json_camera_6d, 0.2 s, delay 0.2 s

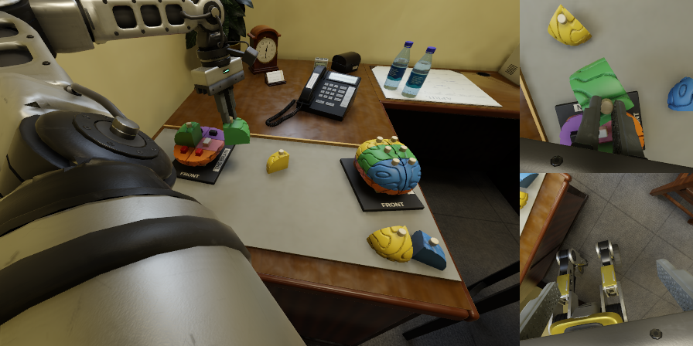R 307 136 45, 0 71 71, 58 57 -58, 110. L -77 -142 546, 13 77 63, -60 56 -57, 14. Base. Head 54 45. Camera 1231, 0 -71 -71
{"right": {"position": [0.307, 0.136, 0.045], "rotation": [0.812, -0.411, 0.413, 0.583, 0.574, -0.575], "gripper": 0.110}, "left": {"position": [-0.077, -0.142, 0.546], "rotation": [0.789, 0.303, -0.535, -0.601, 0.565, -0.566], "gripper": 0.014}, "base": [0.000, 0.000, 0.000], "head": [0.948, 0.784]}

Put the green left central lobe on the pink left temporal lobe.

{"right": {"position": [0.307, 0.136, 0.045], "rotation": [0.812, -0.412, 0.413, 0.583, 0.574, -0.575], "gripper": 0.110}, "left": {"position": [-0.152, -0.157, 0.591], "rotation": [0.535, 0.479, -0.696, -0.841, 0.384, -0.381], "gripper": 0.000}, "base": [0.000, 0.000, 0.000], "head": [0.948, 0.784]}
